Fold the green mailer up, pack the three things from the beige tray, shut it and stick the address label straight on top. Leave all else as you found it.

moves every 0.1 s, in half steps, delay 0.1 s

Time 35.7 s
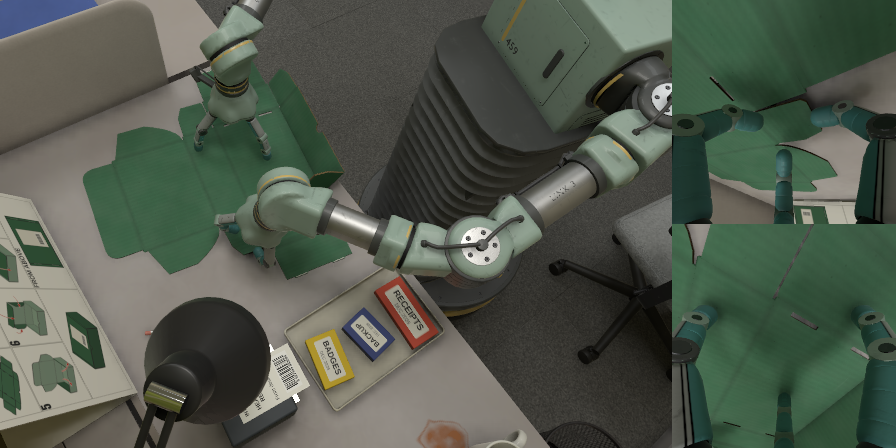C563 R478724408500600500590500544142t500421647i569540647m432540647e510649469 L489722352475595519542528414049t500537635i526485633m474485632e572662323

Ri485493504m505499501 L485458537t500485494
L484462541t500485494
L485476539t500487495
Lt500492499
Rm505500502 Lt500498502
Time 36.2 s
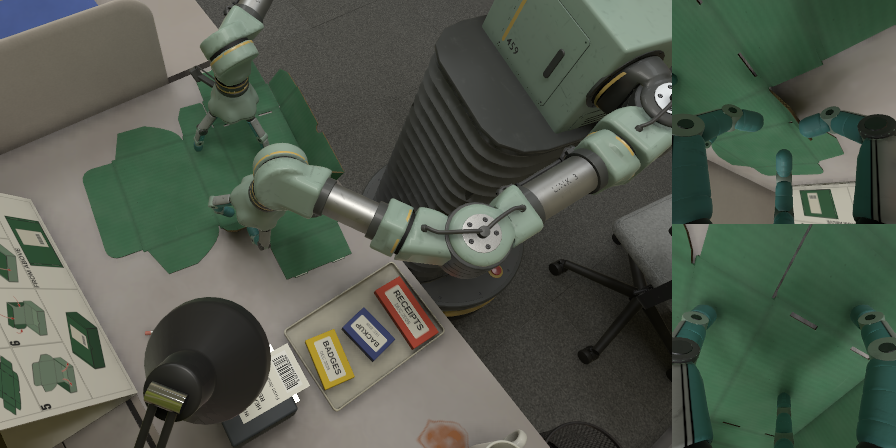C563 R478724408500600500590500544142t500420647i569539647m432539647e510649469 L487713356474595519541528413039t500522627i526485633m474485632e569656325

Ri486494504m505500502 Lt500503505
Lt500506506
Lt500508507
Lt500509507
Rm504501501 Lt500509507
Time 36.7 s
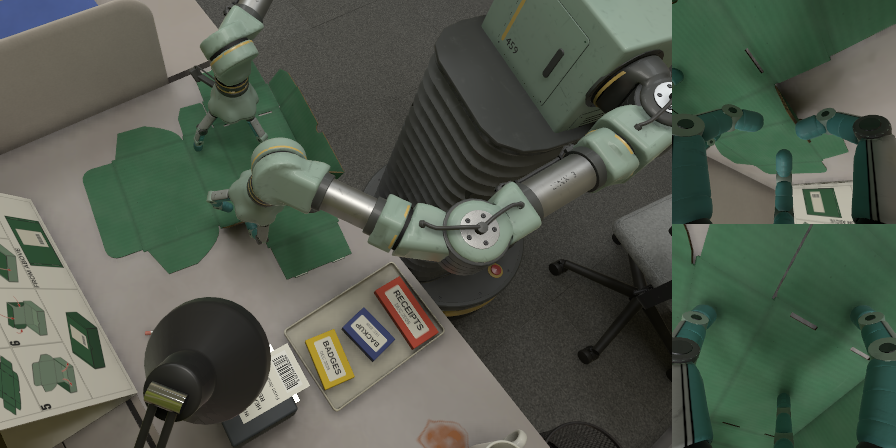C563 R478724408500600500590500544142t500420647i568540647m431539647e510649469 L487712357474595519541529414039t500522628i526485633m474485632e569656325

Ri487494504 Lt500509507
Lt500507506
Lt500505505
Lt500500501
Ri487494504 Lt500497498
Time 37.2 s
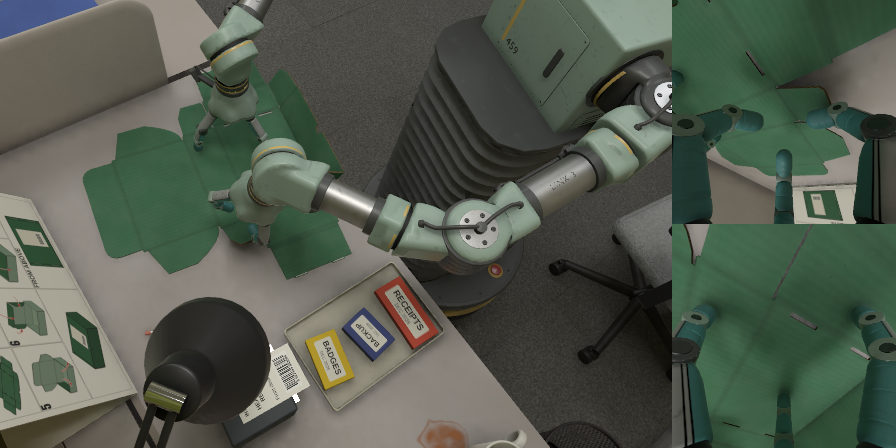C563 R478724408500600500590500544142t500420647i569540647m431540647e510649469 L487713358475595520541529413046t500533636i526485633m474485632e568657326

L503498495t500497497
Ri488494504m504501502 L511502479
L519510462
L524532455
L520552458
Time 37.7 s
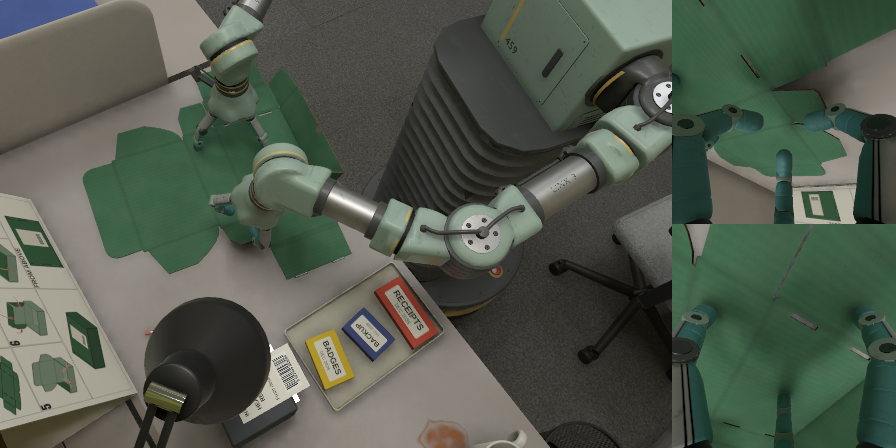C563 R478724408500600500590500544142t500420647i568540647m431540647e510649469 L488714355474595520541529414044t500530633i526485633m474485632e570657323

Rm503501501 L514562474
Ri489494504 L504558491
L495538512
Rt500499500 L488520524
L485504531
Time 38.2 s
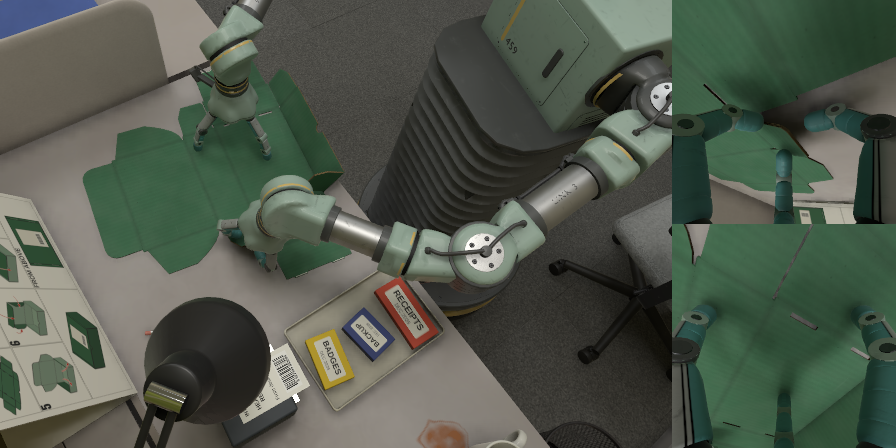C563 R478724408500600500590500544142t500420647i569540647m431540647e510649469 L491724350475595520541529414044t500530633i526485633m474485632e573663321

L485490531
Rm503501500 L485470529
L484450533
Ri490494503 L480440542
L474444558
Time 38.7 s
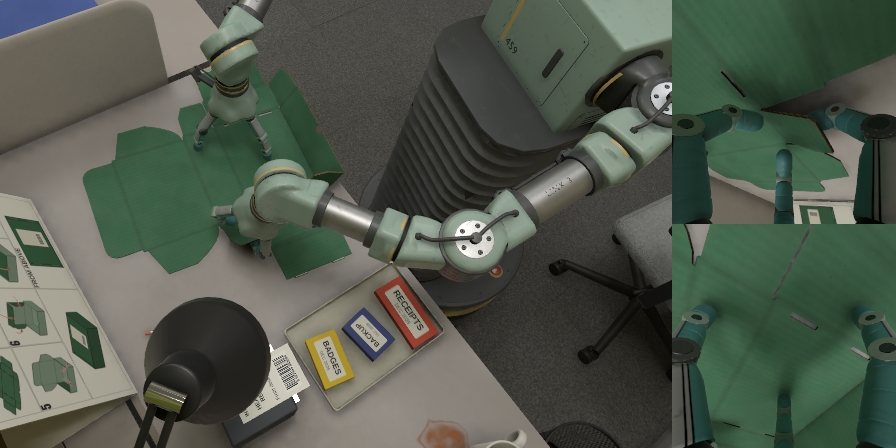C563 R478724408500600500590500544142t500420647i569540647m431540646e510649469 L487721356475595520541529414044t500530633i526485633m474485632e570662325

L465460573
Rm503501501 L461480580
Rt500499499 L461504580t500499499
L464524571t500498499
Rm502501502 L471538557
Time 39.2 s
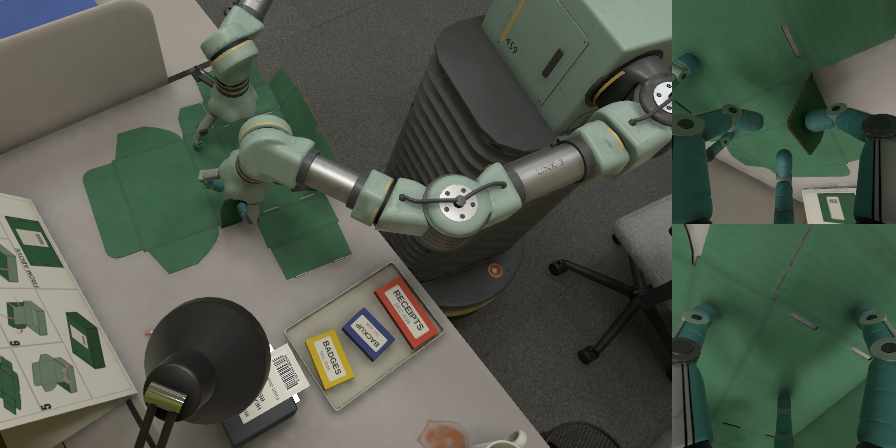C563 R478724408500600500590500544142t500420647i569540646m431540646e510649469 L481714370475595520541529414045t500531633i526485633m474485632e562657337

Ri490494504 L480542542
L487540528
R506536507i491494504 L492534517
Rt500501501 L498522509
hold
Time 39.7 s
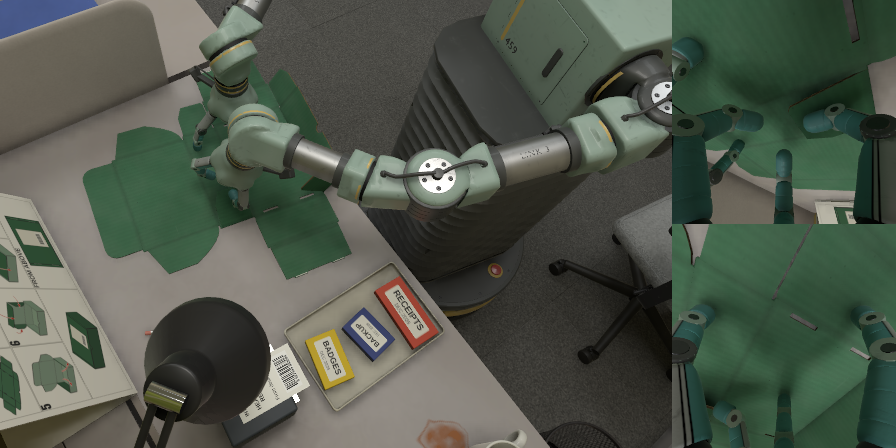C563 R478724408501600501590499544142t500419646i568540647m430540647e510649469 L476722379475595520541529413044t500529632i526485633m474485632e558661348

hold
Lt500500501
Ri492495503m503500500
Lt500501501
L503488495
Rt500502501 L507468486t500502501
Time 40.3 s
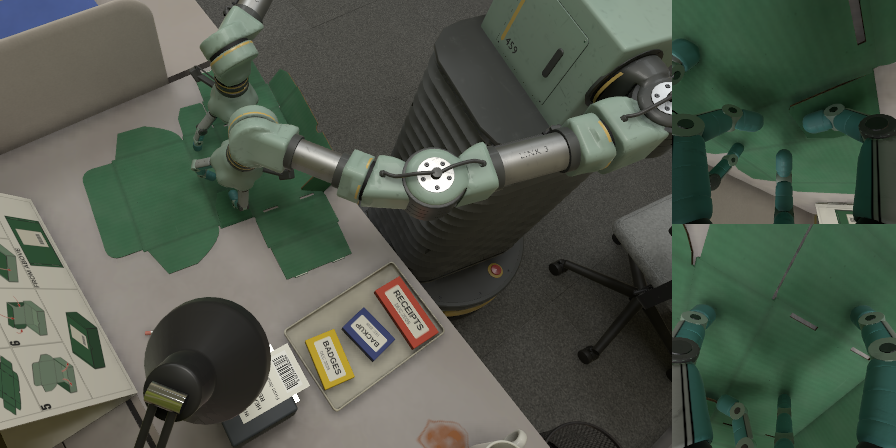C563 R478724408500600501590500544142t500419646i568540647m430541646e510649469 L476723379475595519541529413043t500529632i526485633m474485632e558661349

L515450463
L526444442t500501501
Ri493495504m504499502 L537460427
L541478419
Ri493494503 L540470430t500500499
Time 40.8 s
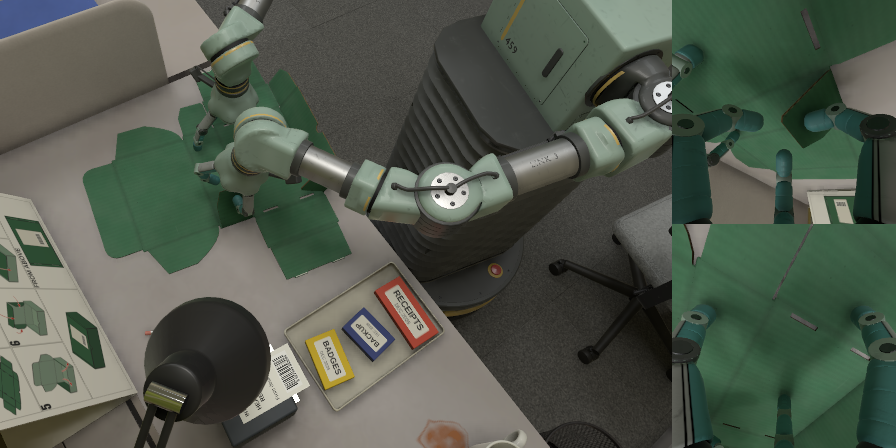C563 R478724408500600501590500544142t500419647i568540647m430541646e510649469 L480715371474595519541529413044t500530633i526485633m474485632e562657338

Rm504498502 L535446450501502498500
Ri494495502 L542440456503502495500
L561460447504502493500
Rm504498502 L579494438504502491500
L591516437503502489500
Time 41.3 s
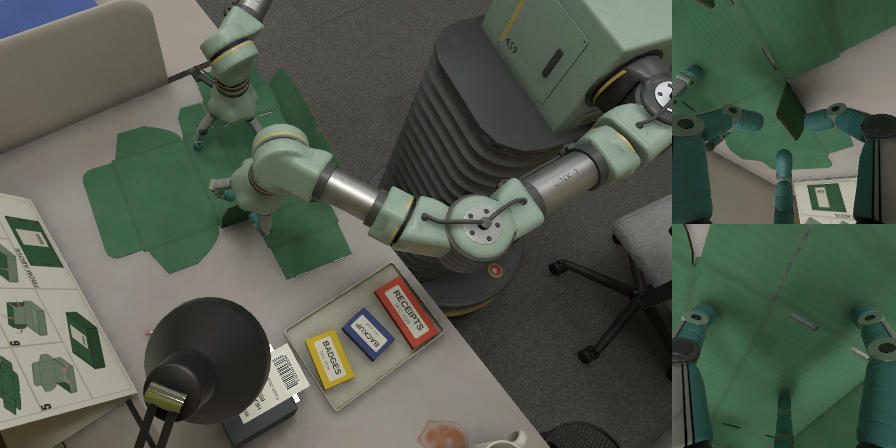C563 R478724408500600501590500544142t500419647i568540647m430541646e510649469 L489706359476595521541529414044t500530632i526485633m474485632e569653323

L596534447503502487500
L596544455501500487500
Ri494495502m504497502 L595552459501500487500
L595554461501502489500
Ri495495502 L581560469501502489500
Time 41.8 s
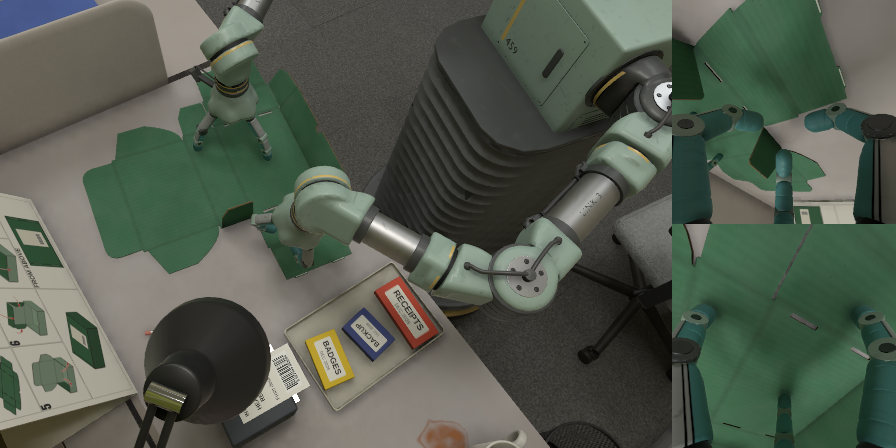C563 R478724408500600501590500544142t500419647i569540647m430541646e510649469 L509713348483596523542528414044t500530632i526485633m474485632e584656308

L561564480
L535558493
Rt500503500 L516544500499500496500
Rm505497502 L501526506
L493512512
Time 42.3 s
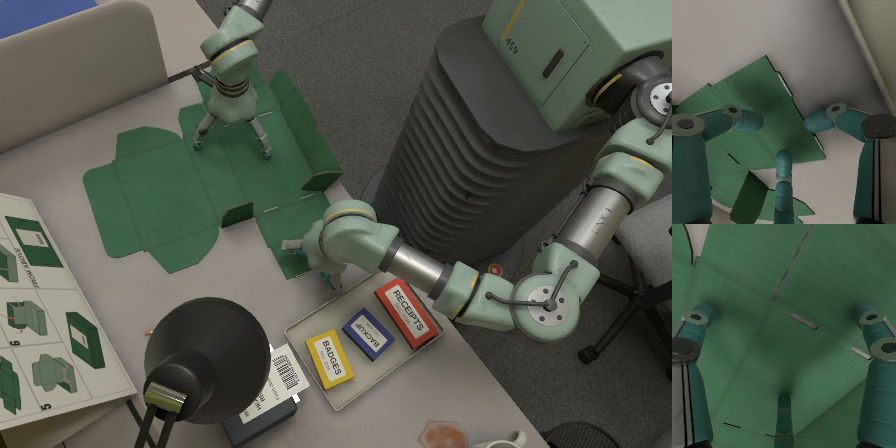C563 R478724408500600500590500544142t500419646i569540646m431541646e510649469 L521725343488596523543526414044t500530632i526485633m474485632e593663302

Rt500503501i495495503m504496502 L489504521
L486504526t500499501
Rt500504502m504496502 L488500524
Ri495496503 L490496519t500497501
L492492517t500495500
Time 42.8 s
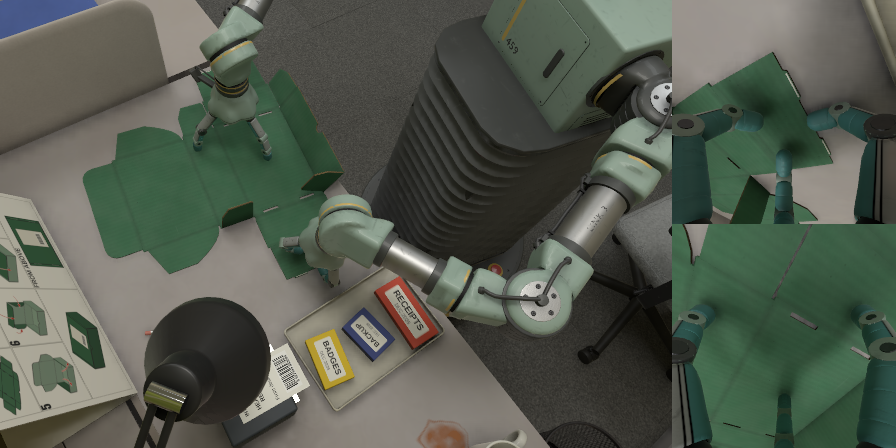C563 R478724408501600501590499544142t500419646i569539647m431541646e510649469 L520726345489597522544525414046t500534633i526485633m474485632e590663304

Rt500504502 L494486516t500493499
Rt500504502 L492476517t500491498
Rm503495502 L492466518t500490497
L491460521t500488496
Rt500504501 L488456526t500486495
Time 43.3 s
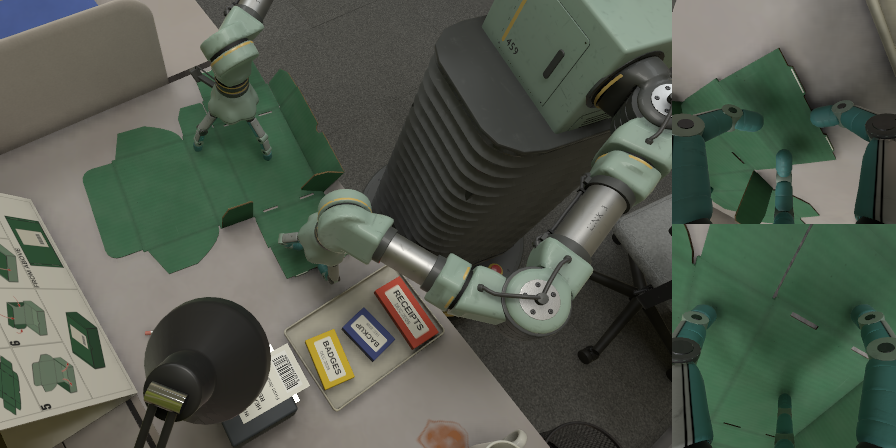C563 R478724408500600500590500544142t500420647i569540647m431541646e510649469 L520723346489597522544525414049t500537636i526485633m474485632e589661304

L484456533t500485494
Ri495496502 L481456540502502501500t500484494
Rm503494503 L481466540t500484494
Lt500486495
Lt500492498
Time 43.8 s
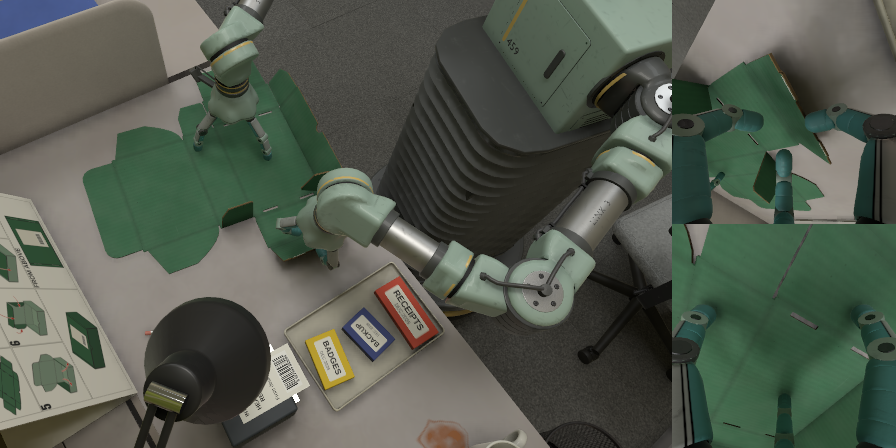C563 R478724408500600500590500544142t500419646i569540647m431540647e510649469 L518713350489597522544525414042t500527630i526485633m474485632e587656306

Ri495497502m503495502 Lt500498501
Lt500502504
Lt500505505
Lt500507506
Ri496496501m503495501 Lt500508506
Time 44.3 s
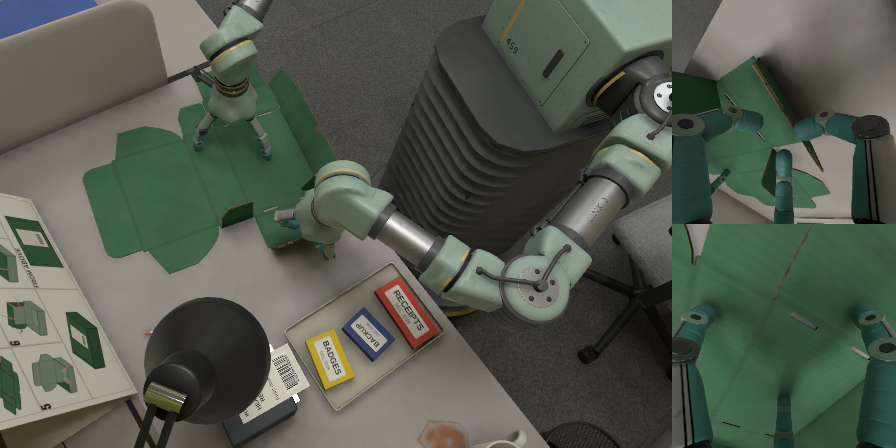C563 R478724408500600500590499544142t500419646i569540647m431540647e510649469 L517713352489597523543526414038t500520627i526485633m474485632e586656306

Lt500508506
Lt500507506
Rt500505502 Lt500506506
Lt500504505
Ri496497503
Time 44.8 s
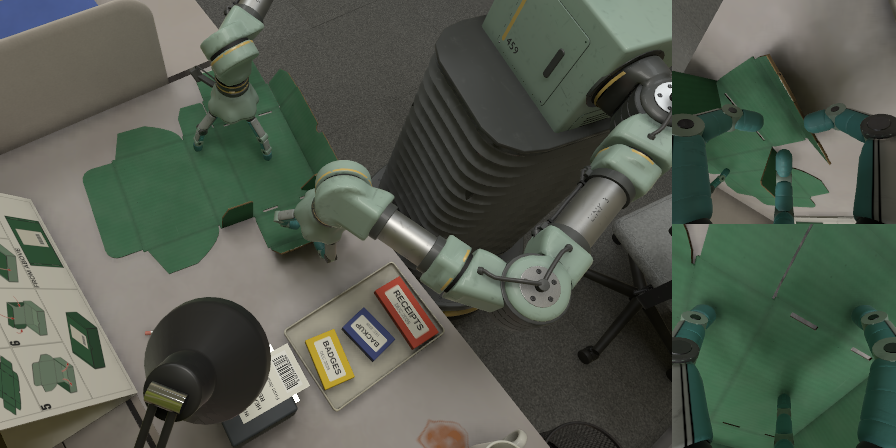C563 R478724408500600500590500544142t500419646i569540646m431540646e510649469 L517712351489597523544525414045t500531632i526485633m474485632e586656306

Lt500500503
hold
Rm503494502 Lt500497502
L497508505t500496501
L505512488t500494500
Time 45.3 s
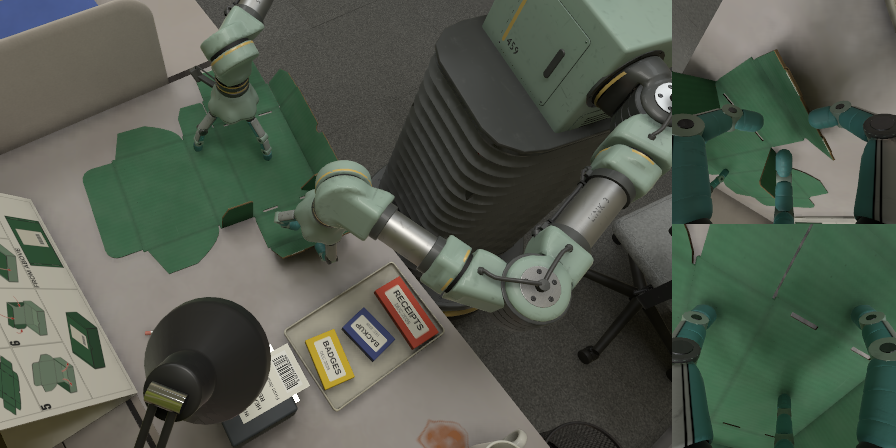C563 R478724408500600500590500544142t500420647i569540647m431540646e510649469 L518712351489597522544525414047t500535635i526485633m474485632e586656306

L515522469t500494500
L521540460t500494500
L521554460t500496499
L513562472t500500498
Rm504493503 L504556491
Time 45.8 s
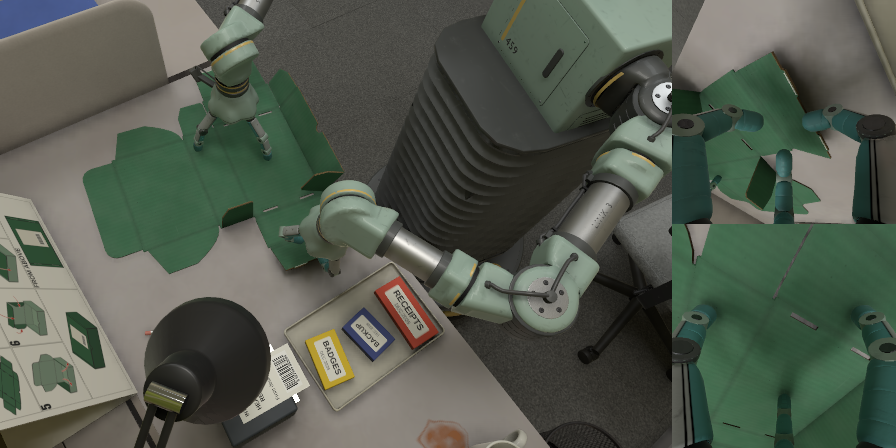C563 R478724408500600500590500544142t500420647i569540647m431540646e510649469 L521719345489597523543526413043t500528634i526485633m474485632e592660302

L490538519505500503500t500502499
L479508540507500504500
L478466543
L479426540
L476396545
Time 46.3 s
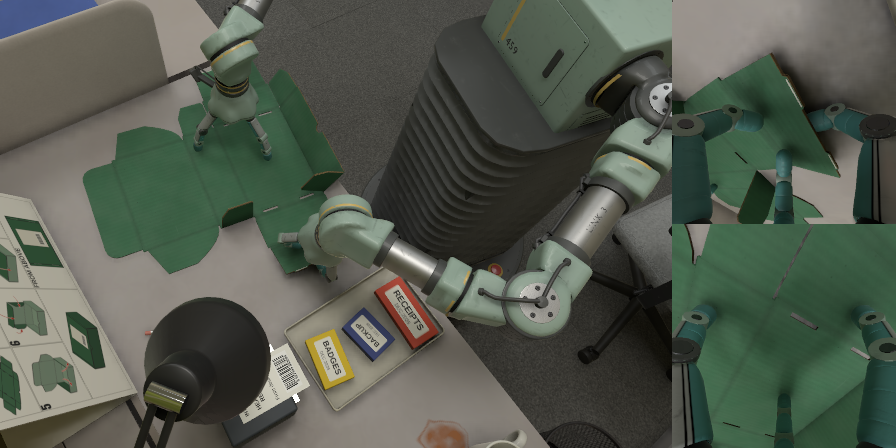C563 R478724408500600500590500544142t500420647i569540647m431540647e510649469 L519724348487596526543529414044t500530633i526485633m474485632e590664304

L472386561
Rt500504501i497496502 L463392580
L455406592
L448428604t500499499
L446450611
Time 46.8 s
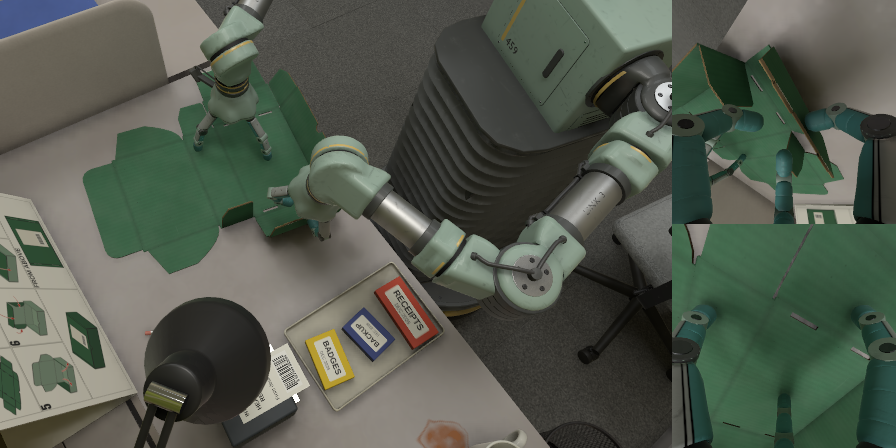C563 R478724408500600500590500544142t500420647i569540647m431540647e510649469 L513703361487595527543530415045t500531633i526485633m474485632e581652310

L445478615
L446502611t500498499
L455524592
L468532568
Rm503493502 L481526538
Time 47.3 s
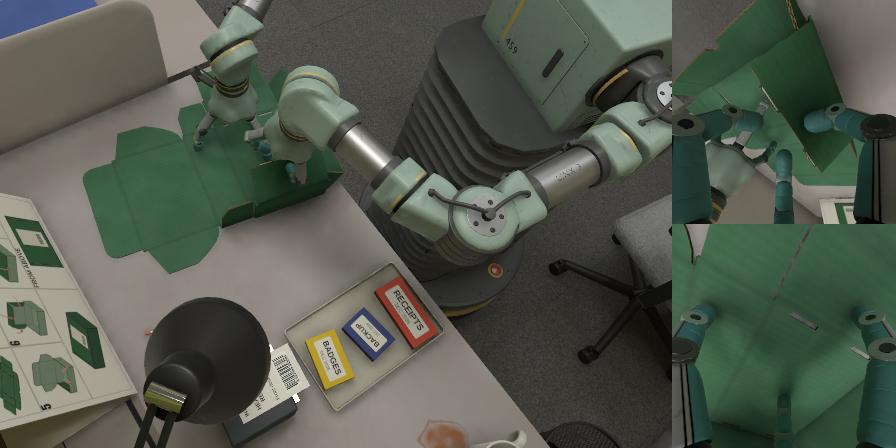C563 R478724408500600500590500544142t500419646i569540647m431540647e510649469 L502698383487596526543529414044t500530632i526485633m474485632e566649328

hold
Rt500505501 L497506505t500501501
Rt500505502i498497501
hold
Lt500502502
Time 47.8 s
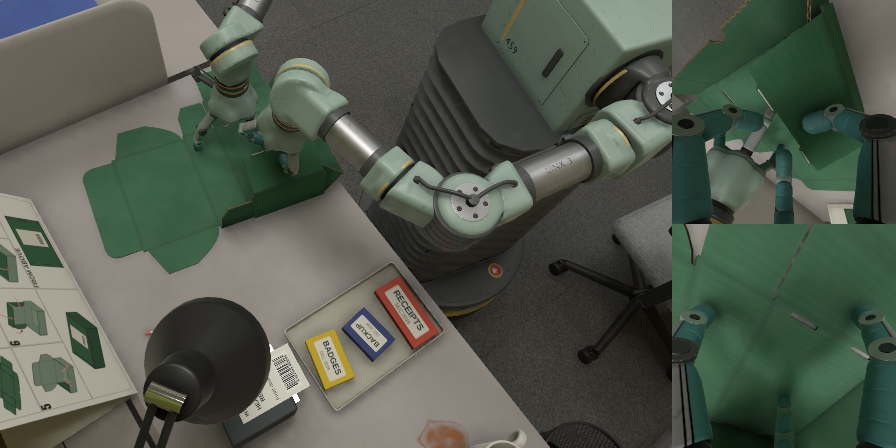C563 R478724408500600501590499544142t500419646i569540647m431540647e510649469 L499701388487596526543529414043t500529631i526485633m474485632e564651332

L504484491
L511456477
L519430460
Rm504493502 L526422448t500501500
R509530504 L531436443498502499500t500506505i507496507m492495508
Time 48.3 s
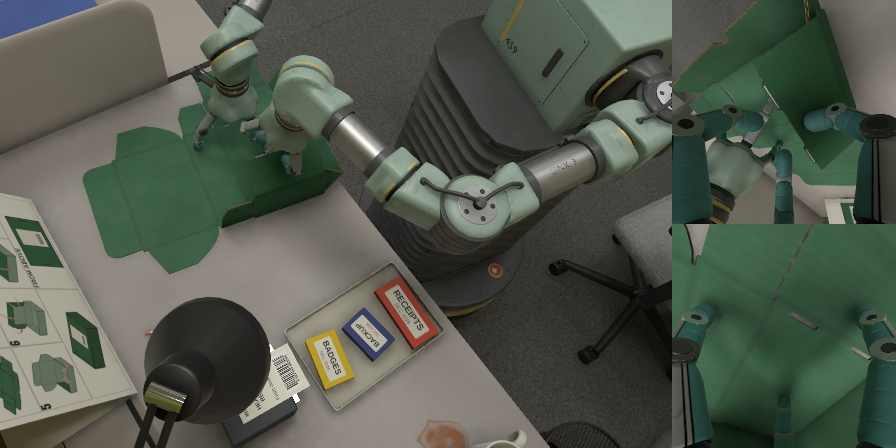C563 R478724408500600500590500544142t500419647i569540646m431540647e510649469 L501696385487596526543529414044t500531633i526485633m474485632e565647329

R516520498500502500500 L533460442495504497500t500515513i512493513m488493514
R529516484500506500500 L534482446493506496500t500515513
R543516466500508502500t500506502 L536492445490506494500t500508507m494496506
R559516450500512502500i496500502 L538496447490506494500i502499502
R571516439500514502500m500495501 L539494444490506494500t500501500
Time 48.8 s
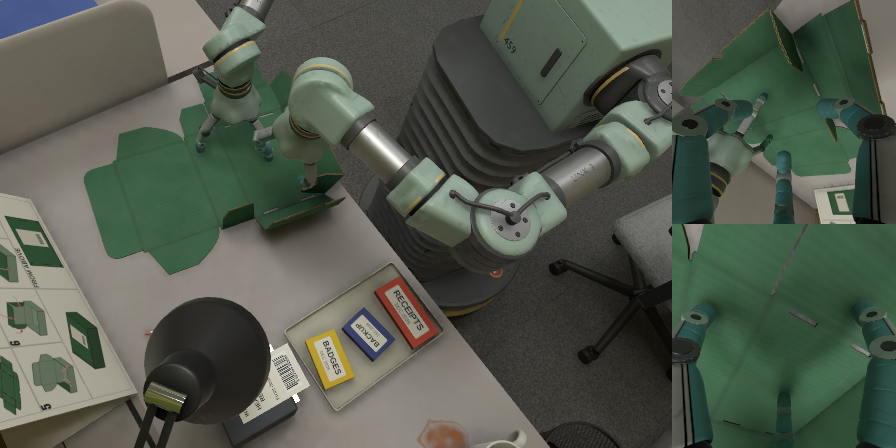C563 R480724407501600500591499542142t500419647i572537646m433539647e510649469 L507688373489597523541526412073t500546647i538478646m462478646e571641320

R572516436500516502500t500505501i494501502 L539496444491506496500t500500499
R571518439502514501500m498496501 L539496444490506494500
R559518448502512501500i493501502 L538496447490506494500
R548518461502510501500t500503501i493501502m497497500 L536494447490506494500
R533504475t500500501i495502502m496499500 L528500464491504496500
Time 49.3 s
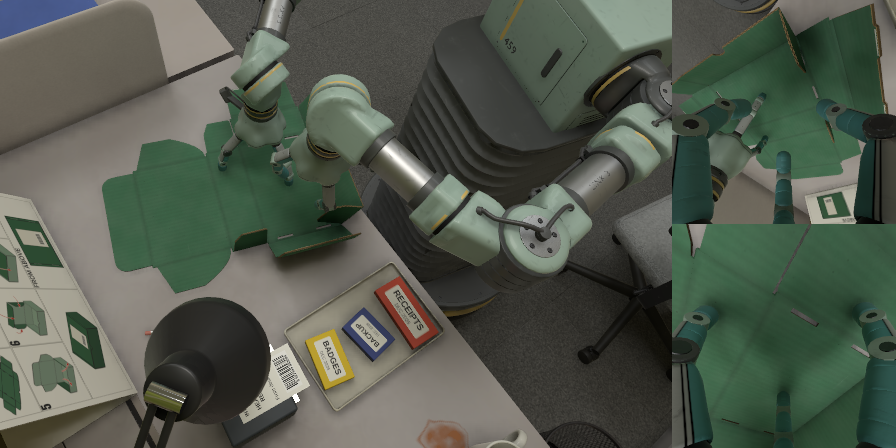C563 R492724395500600499594500534142t500422647i571539646m433538648e510650461 L515687362493598517538518409074t500545646i539477646m462477646e578637313

R522480488i494501502 L514508490491500496500
R516446498500506502500t500510500i490496500m506498499 L501514512493498498500
R513410509499510504500i491495499m509498499 L494516526493496498500
R519406524497520505500t500509499i494495499m509498499 L493516531493494498500
R528434538498532507500t500506499i493494499m508497499 L494516533493494498500
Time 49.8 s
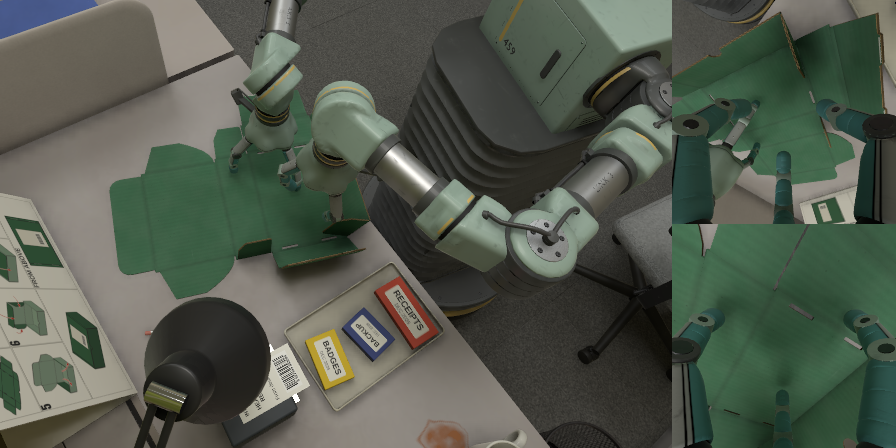C563 R497717391500600500596500529126t500429648i561536648m437535648e510646460 L518689358496599511538512408074t500545646i539477646m462477646e579636312

R537466548496542507500t500505499i491494499m509496499 L493518529495494497500
R538482550494546510500t500505500i491494500m509495500 L492520527495496497500
R538488552494548510500t500506500i490494500m510494500 L494522524495496497500
R540490552494548510500t500507500i495497500m510495500 L494524524496496499500
R540490552492548508500t500508500i496498500m504498500 L495526522496496499500
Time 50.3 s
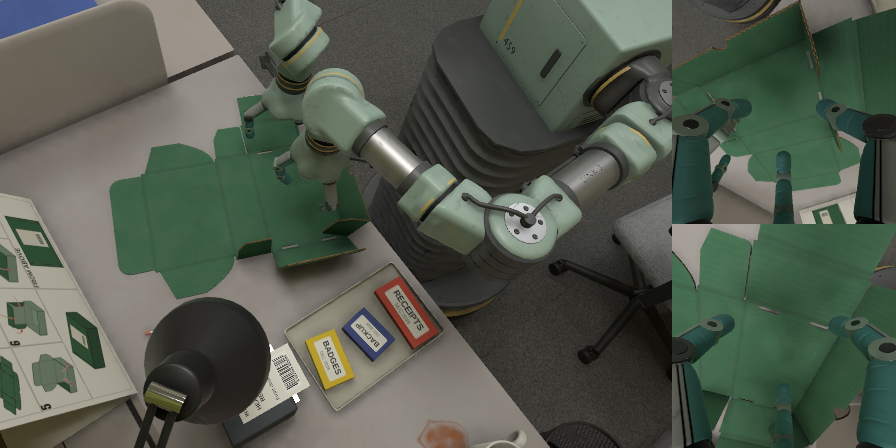C563 R503709400493600497600507502102t500438647i549528647m450529647e509641472 L516693364498600507541507409074t500545646i539477646m462477646e574637318

R540488552492548508500t500508500i496498500m504498500 L497528519494496500500
R540488552490548509500t500497500i498499500 L496528516
R540488552490548509500t500507500i483490498m517490498 L497528513496498499500
R540490552489546507500t500501500i499499500m501499500 L499530511496498499500
R540490550489546507500t500504500i502501500 L501532510496498499500
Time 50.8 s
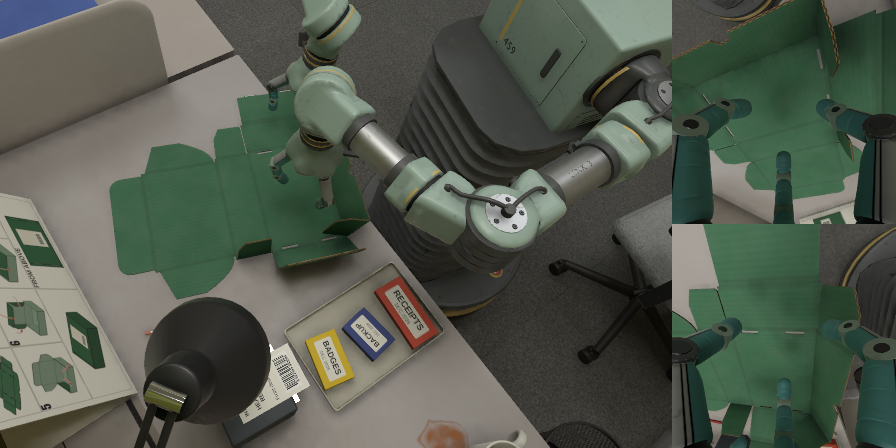C563 R511707411485599495594513467084t500445647i541524646m459524647e510643484 L515699368499600503544504410074t500545646i539477646m462477646e570640322

R540490550487546507500t500501500 L500532508496500499500
R540488550487546507500 L500530508496500499500
R531490542489538505500 L500522506
hold
hold
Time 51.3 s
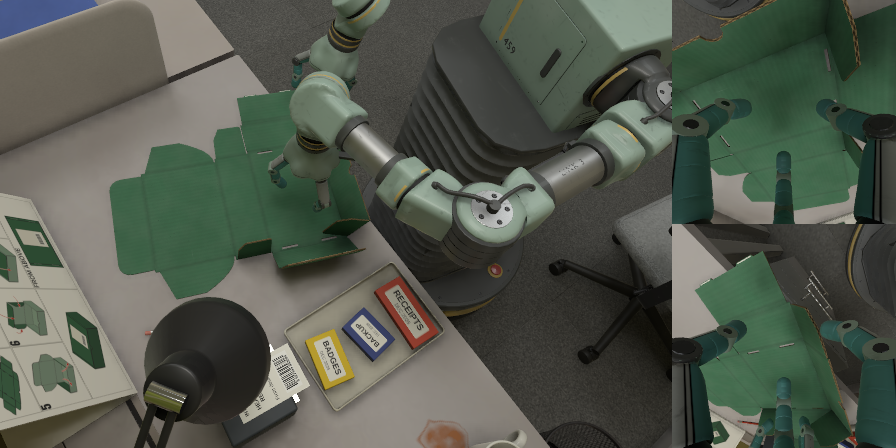C563 R518705422478597492577513438084t500449647i543525646m457524647e511645493 L514706370500600500544500410074t500545646i539477646m462477646e568644324

R504498501 L502500500
hold
hold
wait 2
L506496499
L506494499
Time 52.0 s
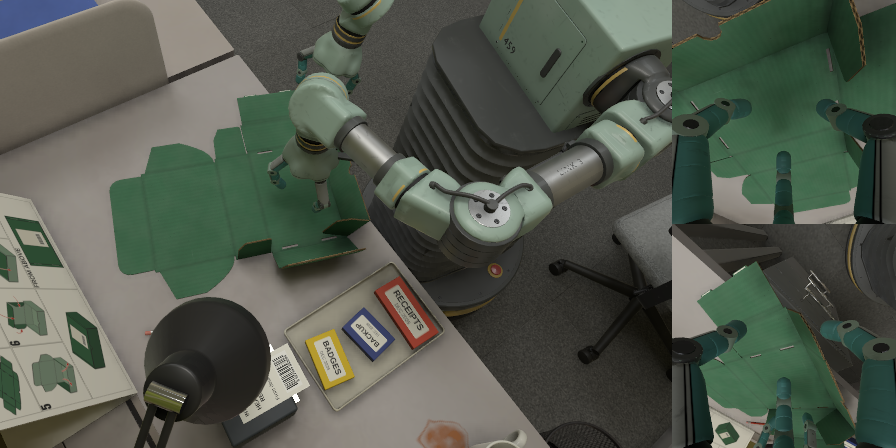C563 R519705423477597492575512435084t500449647i543525646m457525647e511645494 L514707370500600500544500410074t500545646i539477646m462477646e568644325

hold
hold
hold
hold
R508506500500502500500t500508498i493496497m507496496 L501538498500502500500
R516514500500504500500t500512494i489494493m510494492 L499574496500506500500
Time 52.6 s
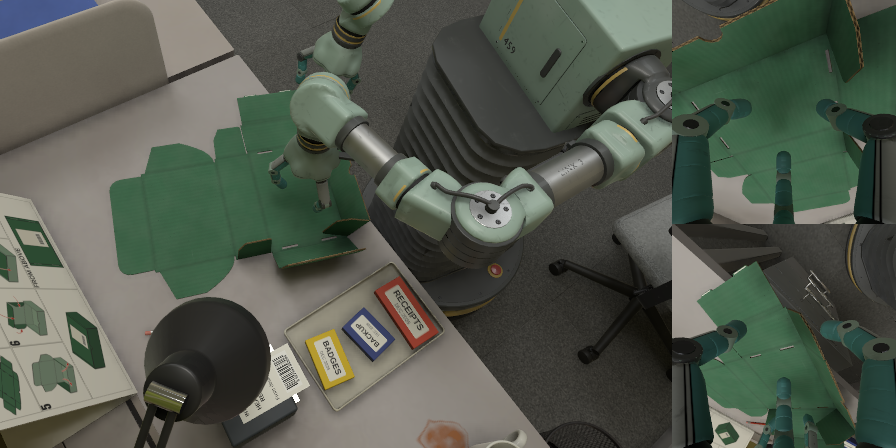C563 R519705423477597492575512435084t500449647i543525646m457525647e511645494 L515706370500600500544500410074t500545646i539477646m462477646e568644324

R521522501500506500500t500512492i489494492m510494491 L499594496500508500500
R522524498500506500500t500511489i489494489m510494489 L497584497500508500500
R518526497500506500500t500510494i497498499m504498499 L500564498
R514528498t500508499i490494497m510494497 L502548500
R506530499500504500500t500497502i498499497m502499498 L502536501
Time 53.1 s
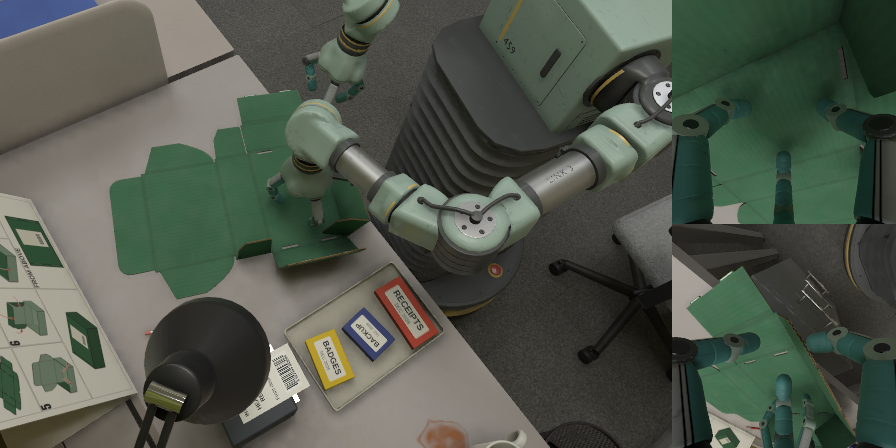C563 R522709423477597493572512432049t500467635i528516636m472516635e511649493 L514722369500600500540500409074t500545646i539477646m462477646e568654325

R499530496t500497498i500500495m501500496 L504534499
R490530494t500498496i502501498m498501498 L504536499m499499501
R484530494t500503497i499500499m501500499 Lt500499501i499499502
R482528494t500506499i491495496m508495496 Lm499498502
R482526494t500500501i500500499m499500500 Li499498503
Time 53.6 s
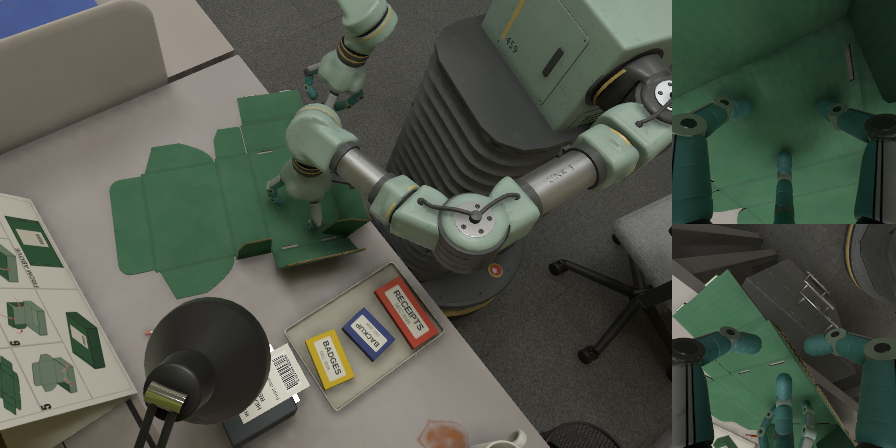C563 R522715422477597493571512431045t500468634i526515633m474515633e511653492 L514723370499600500540500408074t500546646i540479645m462479645e568655326

R482524494t500500499i502501501m498501501 Lm498498502
R480518493 Lt500498501m498497502
R464500489502500493500 Li499497502
R448480480505500486500m499501500 Lt500498501
R432470462507500478500
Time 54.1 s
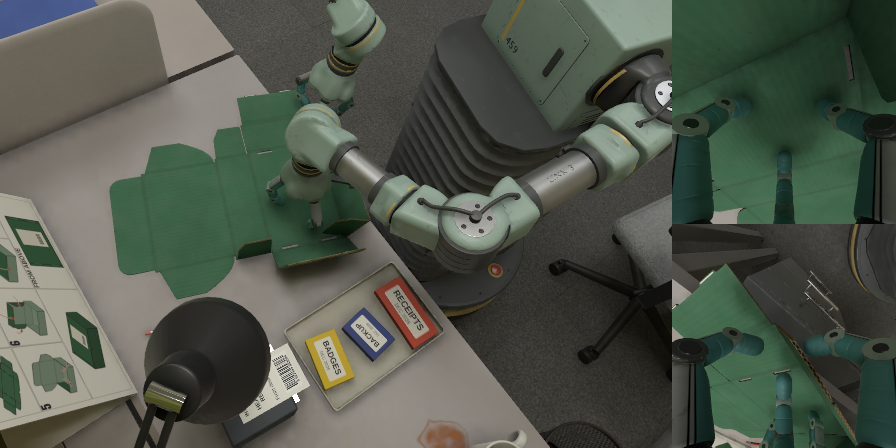C563 R518720421478597493571512431043t500470633i525515633m475514633e512656492 L514723370500600500540501408073t500546646i540479646m462479646e568655326

R429470442507500471500 Lt500498501i498496502m497496502
R439480423507500469500
R455490412503500472500 Li498496503
R482500412497500480500i498500499
R504506418489500488500i498500498 Li498496503m496496502
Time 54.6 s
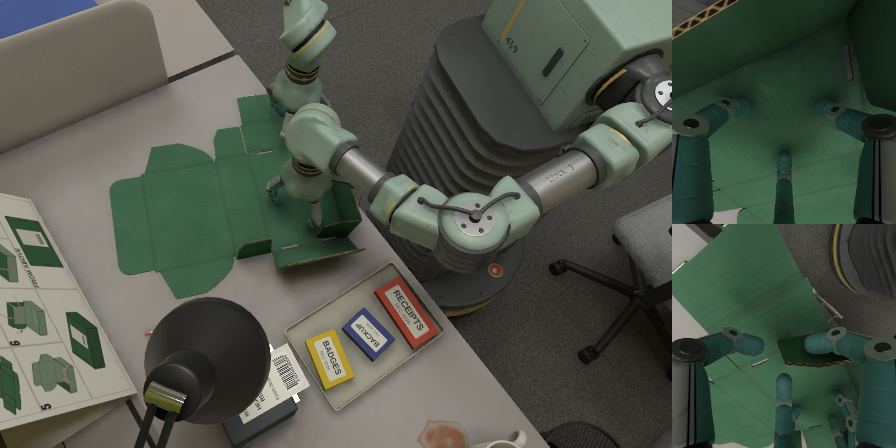C563 R505716410496600498573501431045t500470633i528515634m474515633e510653480 L514723370500600500540500408073t500545647i539478646m462478646e568655326

R528512433484500494500i497501498 Li498495502m496495502
R543516450484500496500
R547518467487500497500
R545520480489500497500 Lt500498500
R531514490i500501501 Lm495495501
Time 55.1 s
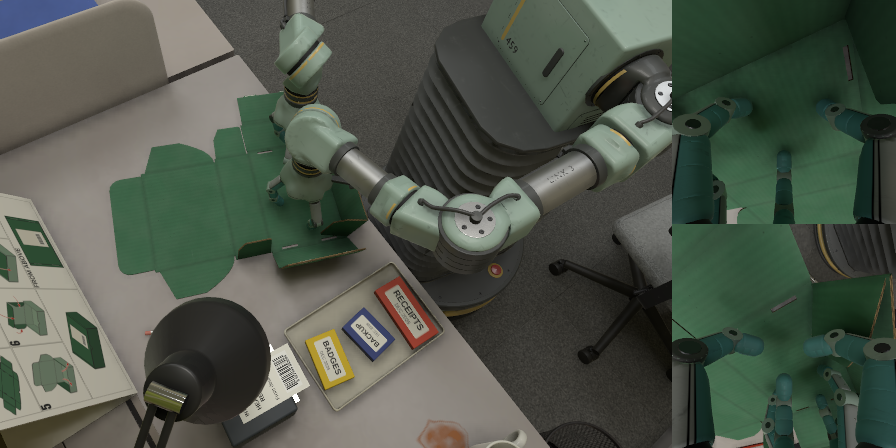C563 R511718396503599490573491432043t500470633i525515631m474515633e510658472 L514723369500600501540501408073t500545647i539478647m462478647e568655326

R516508496
Ri501501501 Li498495501
hold
Ri501501501
hold
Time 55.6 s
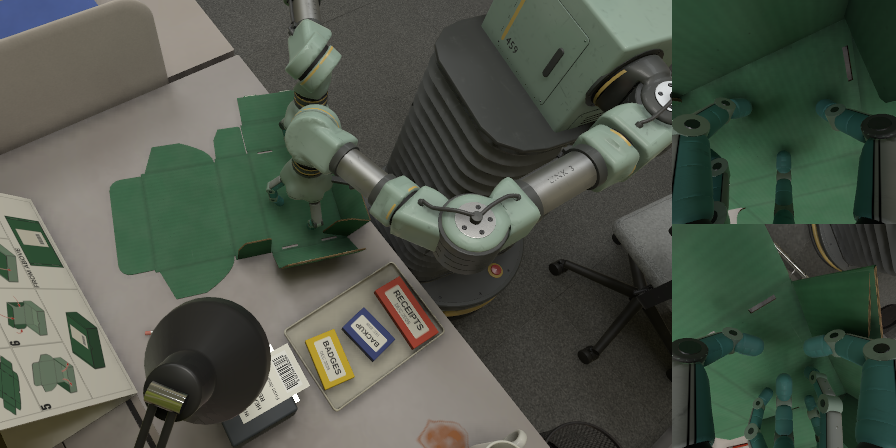C563 R514720395504599487573488432043t500470633i525515632m474515633e511661473 L514723369500600501540501408073t500545647i539478647m462478646e568655326

Ri501501501 Lt500499500i498495502m494495502
hold
R496502499i501501500
hold
Lm494494502
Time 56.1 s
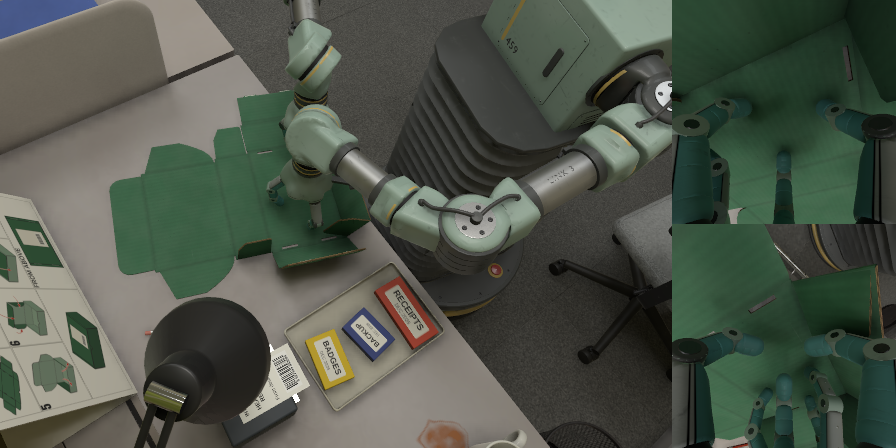C563 R514720395504599487573488432044t500470633i526515633m474515633e511661473 L514723369500600501540501408073t500545646i539478646m462478646e568655326

R498502500i501500500
Lm493494502
hold
Ri501499500
R489496505502502500500 Lt500500501i498494502
R465484515507502502500
R440474530514500505500
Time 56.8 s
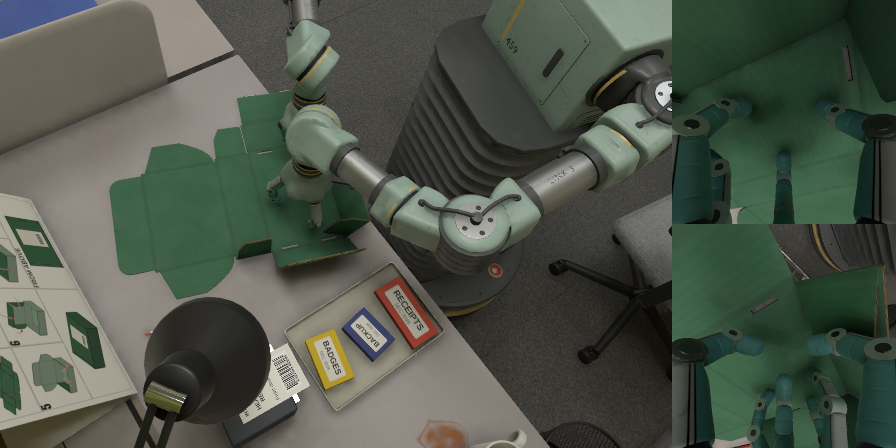C563 R513720395504599487572488432044t500470633i527515633m474515633e511661473 L514723369500600501540501408073t500545647i539478647m462478647e568655326

R427468545518500506500 Lm492494502
R421470555520500505500i499500500
R413478555516506504500 Lm492494501
R411488548507512502500
R424500532494522501500
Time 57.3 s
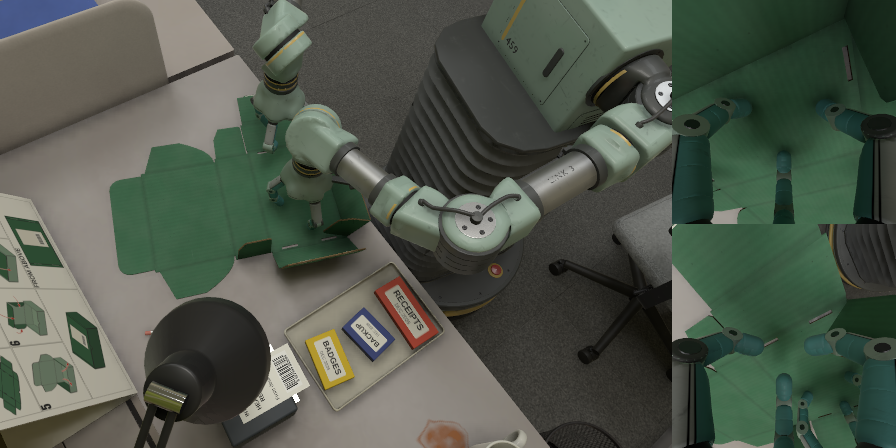C563 R497715405500600498571499430044t500470633i526515633m474515633e510652474 L514723369500600501540501408073t500545647i539478647m462478647e568655326

R439508520484530502500 Lm492493501
R450512513478534502500
R453512510475536500500
R454514508475536498500 Lm491493501
R454514508475538498500 Lt500501500
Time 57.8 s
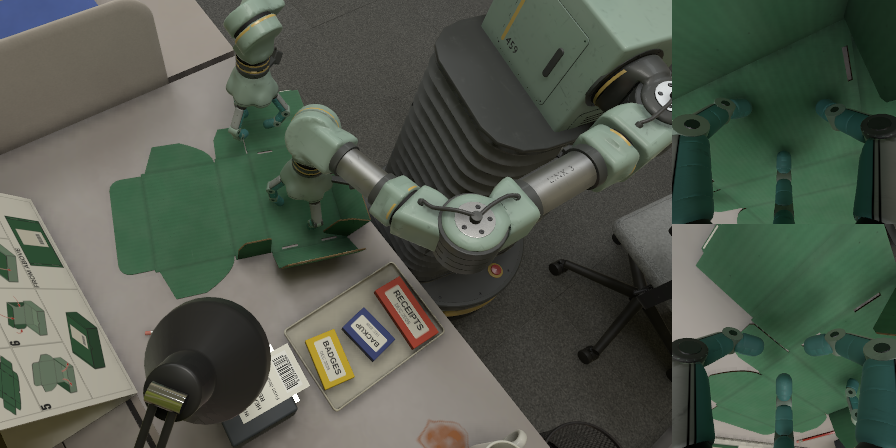C563 R485716408498599486555490417044t500470633i526515633m474515633e510656481 L514723369500600501540501408073t500545647i539478647m462478646e568655326

R454514508475536498500
R456520507476534496500
R464534503478528495500 Lm491493502
R475544500484522496500
R485542498
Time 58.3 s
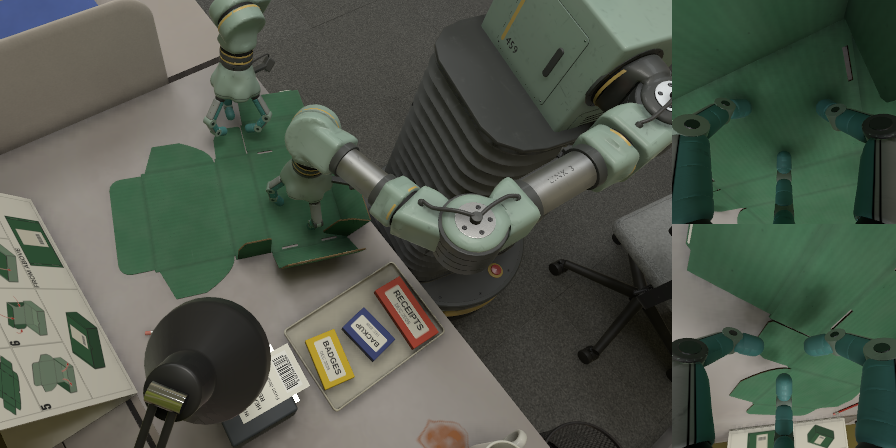C563 R476721409496595471533474409044t500470633i526515633m474515633e512664487 L514723369500600501540501408073t500545646i539478647m462478646e568655326

R494530493496506499500
R501516487498502500500 Lm490492502
R504508483 Lt500501501
R507506480 Li498494501
R509504477
